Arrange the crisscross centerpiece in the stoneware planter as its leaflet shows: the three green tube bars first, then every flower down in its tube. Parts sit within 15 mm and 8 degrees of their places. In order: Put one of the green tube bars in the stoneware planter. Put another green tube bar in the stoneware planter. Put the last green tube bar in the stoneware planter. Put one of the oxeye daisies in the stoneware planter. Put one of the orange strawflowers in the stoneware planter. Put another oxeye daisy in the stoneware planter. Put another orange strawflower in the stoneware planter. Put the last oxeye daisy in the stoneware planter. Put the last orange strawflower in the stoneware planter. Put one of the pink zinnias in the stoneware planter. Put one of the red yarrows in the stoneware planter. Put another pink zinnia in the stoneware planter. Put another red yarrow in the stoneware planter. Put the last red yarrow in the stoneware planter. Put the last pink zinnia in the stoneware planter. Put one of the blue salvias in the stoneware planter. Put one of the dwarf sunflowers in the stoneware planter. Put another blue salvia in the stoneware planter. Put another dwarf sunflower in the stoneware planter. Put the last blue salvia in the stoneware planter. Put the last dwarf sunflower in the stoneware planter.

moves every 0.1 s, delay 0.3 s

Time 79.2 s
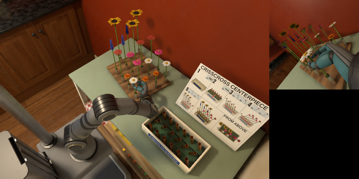C555 R495716415421516560561504579006t513527604i513553605m505537562e468654339

Rt501504499i501496499m500500498
R500499500t500504500i501496500m499500500
R500495500501500500500t500502500
R500491501t500502499i500497499m501500500
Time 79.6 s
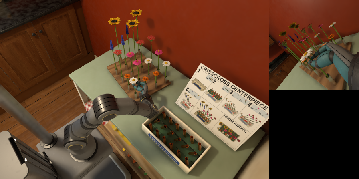C555 R495716415421516560561504579000t513530604i513548605m505537562e468654339

R499487501i500496498m501500498
R499487502t501506498i501494498m500500497
R499490501i501495499m500500497
hold
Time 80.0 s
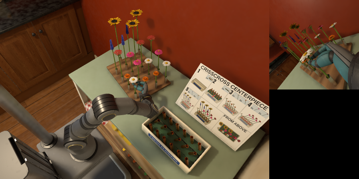C555 R495715415421516560561503579000t513531605i514547606m505536562e468654339

Rt500505499m500500498
hold
hold
R500489501
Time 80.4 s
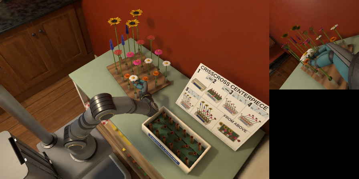C555 R494711416421516560561503579000t513532604i514546606m505537559e466652339

R499478502
R498465504
R497459504
R498463500499501499500
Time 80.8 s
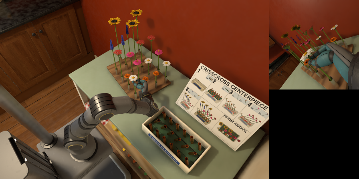C555 R494711416421516560561503579000t513532604i514546606m505537557e465652339

R500471492499502498500
R505483476498504498500
R511491460499504498500
R516498445499504498500
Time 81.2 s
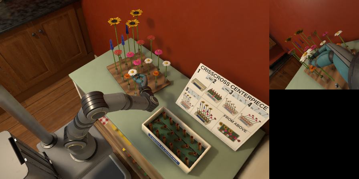C555 R493698417422517560561503579000t513532604i514546606m505537557e459648338

R519502435499504498500
R520505430498504498500
R520506429497504497500
R520507430495505493500
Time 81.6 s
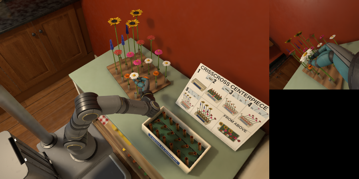C555 R497696404425520563565503576000t513532604i514546606m505537557e454645335

R520507434492506490500
R517510446492507489500
R513511461492506490500
R508510478495504493500
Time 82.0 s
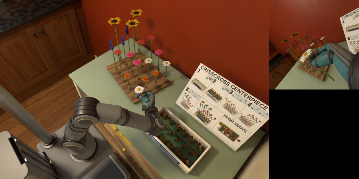C555 R502697385429524566568502573000t513532604i514546606m505537557e454645330

Rt502505499
hold
hold
R501500500
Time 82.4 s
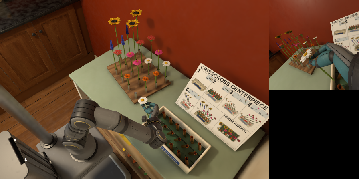C555 R507701371437537568574500568000t512532604i514546606m505537557e453645327

hold
R502502500499500499500
R503507499497500499500
R504512498496501499500
R505515497
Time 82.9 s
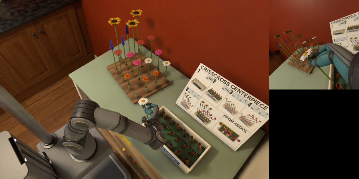C555 R508702370438538568574500567000t513532605i514546606m505537557e453645327

R505517496
R505517496
R505519495
R506520495
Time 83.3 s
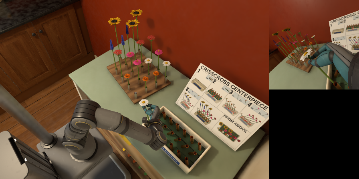C555 R509705369439541568574501567000t514532605i514546606m505537557e454645327

R506522494
R506523494
R505519495
R504512497
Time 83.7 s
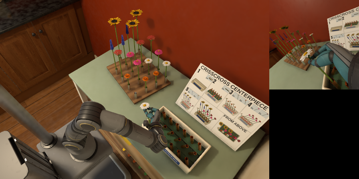C555 R510710368439541568575501567000t514532605i514546606m505537557e458647326

hold
hold
R500500500
R500500500
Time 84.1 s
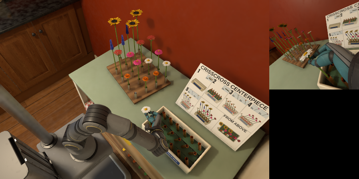C555 R512717366439541568574502567000t514532605i514546606m505537557e462650325

Rt500503499i500495498
Rt500501500i500498500
Rt500499500i500501500
Rt500499500i500501500
Rt500498499i500502499
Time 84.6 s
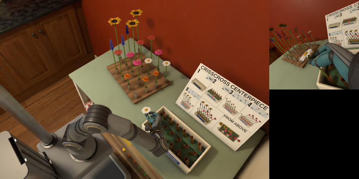C555 R512717366439541568575501567000t513532605i514546606m505537557e463650325

Rt501498500i500504500
Rt500495499i499509499m500500501
Rt500494500i499512499m500500503
Rt499497500i499507499m500500504
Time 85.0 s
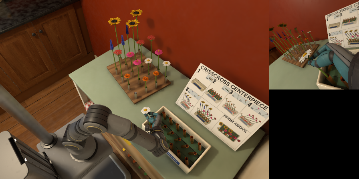C555 R512717366439541568575501567000t513529605i514546606m505537557e463650325

Ri500502500
R501499499t500501500i500499500m500500502
R506497494
R512494487t500498500i500501500
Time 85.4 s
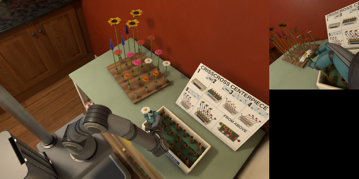C555 R512717366439541568575501567009t513524605i513555605m505536560e463650325

R519490480i500502500
R523487477
R523483484502504501500
R522479495504508502500
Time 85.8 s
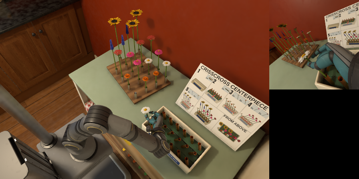C555 R514716364439541568575501567009t513524605i513555606m505536562e463650325

R521471513506513502500
R521467528507516502500
R518470535507516502500
R514479535506514502500
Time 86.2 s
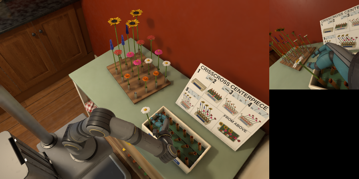C555 R521711359441539571577501563011t512523605i513556606m505536562e465652323

R509489524504509502500
hold
R502498505
hold
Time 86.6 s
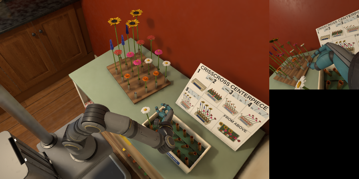C555 R527702369453533582587499550011t512522605i513556606m505536562e461649325

R500500501
hold
hold
hold
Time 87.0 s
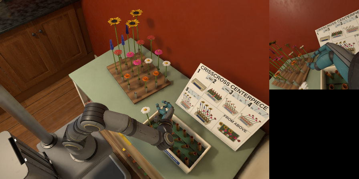C555 R528701372455531584588499548011t512522605i513556606m505536562e460648326

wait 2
B497503500
B490511500
B479522500
R497499501 B469533501
B461541501
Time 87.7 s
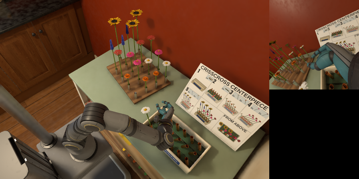C555 R527701372455531584588499548011t512522605i513556606m505536562e460648326

B458545501
B459544500
B465538500
B473528500
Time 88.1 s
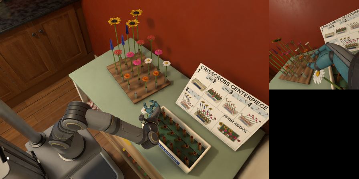C555 R509701373455531584588499548011t512522605i513556606m505536562e444648328

B484517500
hold
R504501500
hold
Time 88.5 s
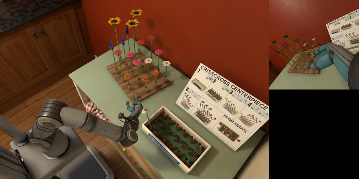C555 R490701375455531584588499548011t512522605i513556606m505536562e423648330

hold
hold
hold
hold
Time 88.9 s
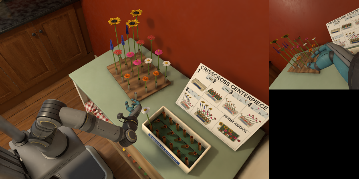C555 R489701375455531584588499548011t512522605i513556606m505536562e421649330

R502501509501501500500
R503503520502503501500
R504509535504505501500
R503515547505506502500
R502523554506505502500
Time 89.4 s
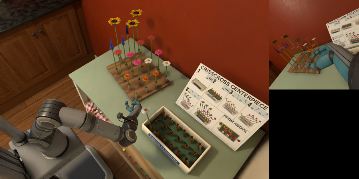C555 R489701376455531584588499547011t512522605i513556606m505536562e421649330

R501530558506504502500
R500535558505503502500
R499537558505503502500
R497536557504503502500
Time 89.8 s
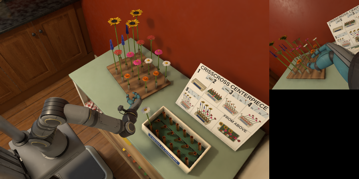C555 R490706391459525588590498543011t512522605i513556606m505536562e423650333

R496533555504503502500
R495527547
R495520536502502501500
R496512522
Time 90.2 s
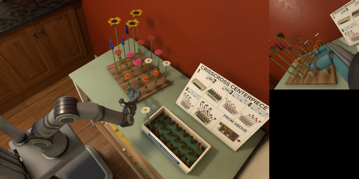C555 R490716407461520590591498541011t512522605i513556606m505536562e431655337

R498506511
hold
hold
hold
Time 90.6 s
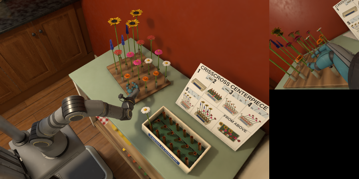C555 R488723420462517591592498539011t512522605i513556606m505536562e436661342

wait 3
R500499500501500500500
hold
hold
R501499499
hold
hold
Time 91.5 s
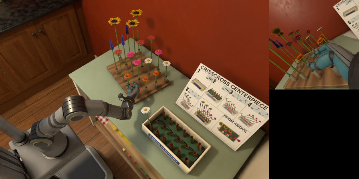C555 R488723421463516591592497538011t512522605i513556606m505536562e436661343

R498501507
R495502515
R492503522
R491503523
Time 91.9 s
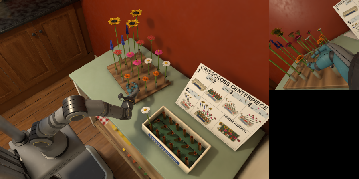C555 R488723421463516591592497538011t512522605i513556606m505536562e436661342

R491503522
R492502520
R495501514
hold
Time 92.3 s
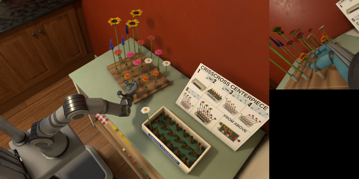C555 R486724427463516591592497538011t512522605i513556606m505536562e436662345

hold
Rt500504500i499497500
R500500500t500506500i500494500
Rt500506500
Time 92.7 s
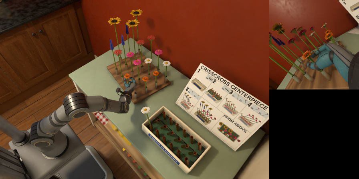C555 R484725431463516591592497538011t512522605i513556606m505536562e436662347

Rt500506500i501494500
Rt500502499i500497499
Rt501505498i501494498m500500499
R500499500t500505500i500495500m500500501
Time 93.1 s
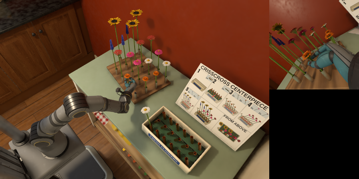C555 R484725431463516591592497538003t513528605i513551606m505536562e436662347

R500495500t500500501i500499501
R500491501t500501500i500498499m500500499
R499487501m500500497
R499487501t501507498i501494498
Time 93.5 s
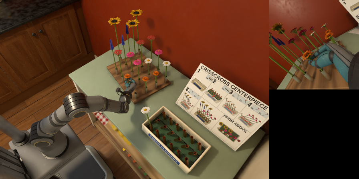C555 R484725431463516591592497538000t513531605i513547606m505536562e436662347

R499490501m500500497
hold
Rt500505499m500500498
hold
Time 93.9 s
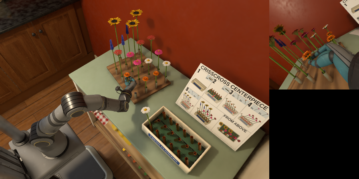C555 R484721432463516591592497538000t513532604i514546605m505537560e435660346

hold
R500490501
R499480502
R498468503
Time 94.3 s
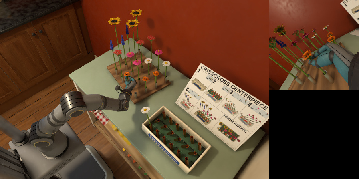C555 R484720432463516591592497538000t513532605i514546605m505537558e434660346

R497463504
R498465504499499500500
R497471502498497500500
R494476498497493500500
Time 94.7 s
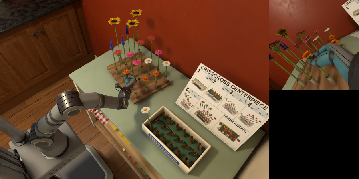C555 R484714432463516591592497538000t513532605i514546605m505537558e432657346

R488480493495488500500
R481483485493485499500
R474487479491483499500
R473492478492484500500
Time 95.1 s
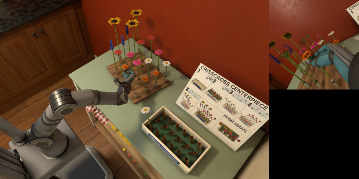C555 R482705433459518589591498542000t512532605i514546605m505537558e426653345

R476496480494487500500
R485499486496491500500
hold
hold
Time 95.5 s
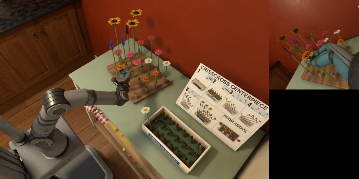C555 R474701427445526579582502557000t512532605i514546605m505537558e422649343

hold
R500500500
hold
B501498500
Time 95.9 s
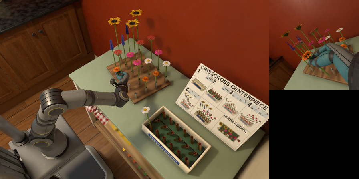C555 R471701424440528575579503561000t512532605i514546605m505537558e420648342

B503491500
B507480500
B512468500
B516457500
B519449500
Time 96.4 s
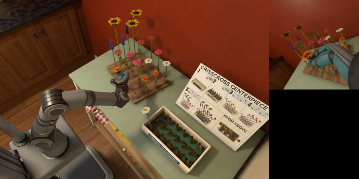C555 R471701424440528575579503561000t512532605i514546605m505537558e421648341

B521442499
B523437499
B525432499
Rt502506498 B526431500
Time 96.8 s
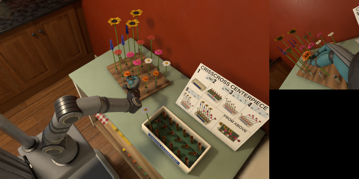C555 R486701416440528575579503561000t512532605i514546605m505537558e436648333

B526432500
B524435500
B522439499
B520445499
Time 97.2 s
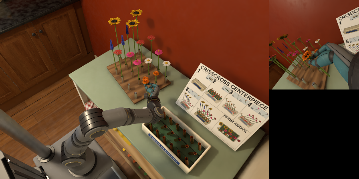C555 R514701401441528575579503561000t513532605i514546605m505537558e460648320

B517453500
B514463500
B510474500
B505486500
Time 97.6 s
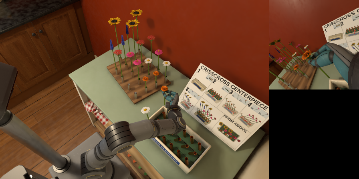C555 R537701388441528576579503561000t513532605i514546605m505537558e483648308

hold
hold
hold
hold
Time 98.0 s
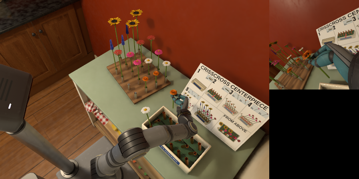C555 R546701384441528575579503561000t513532605i514546605m505537558e494648302

hold
Rt500505499
hold
hold
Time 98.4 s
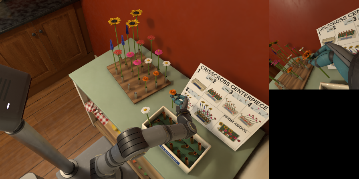C555 R545701384441528575579503561000t513532605i514546605m505537558e494648302

R494501495499497500500
R487502488498493500500
R476504478496488500500
R467505470495484500500
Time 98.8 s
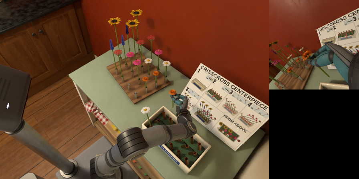C555 R545701384441528575579503561000t513532605i514546605m505537558e494648302

R459508463494480500500
R456510459493478500500
R456512459493478500500
R459514461494479500500
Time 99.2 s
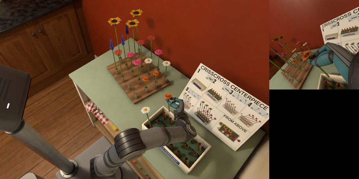C555 R537703377432531567571505570000t513532605i514546605m505537558e492647301

R468515467495483500500
R478514475497487500500
R488510485498492500500
hold
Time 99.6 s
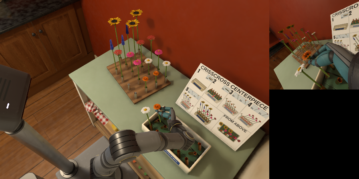C555 R525706365421535550556510582000t513532605i514546605m505537558e488645299

hold
hold
hold
R501505499498500500500
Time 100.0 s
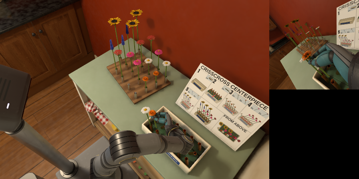C555 R519710359416536540546512588000t513532605i514546605m505537558e488645298

R503509497496501501500
R504514496
R505515496497501501500
R504516496
R505517496
